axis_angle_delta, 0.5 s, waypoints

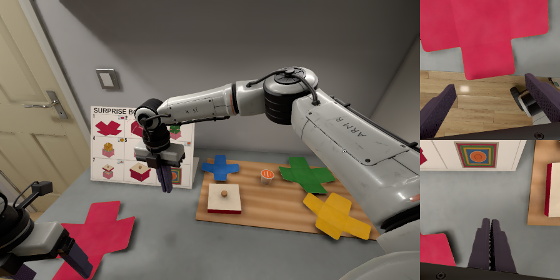R 543 -111 110, -1 0 -100, -69 -72 1, 3. L 456 181 74, 0 0 -100, -40 -92 0, 115. Base. Camera 147 -44 549, 72 -41 -56, -50 -87 0

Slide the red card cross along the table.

right position: 0.6 0.1 -0.5; rotation: 0.15 -0.56 -0.82 1.2; gripper: 0.6
left position: 0.0 0.0 0.1
base: 0.0 0.0 0.0
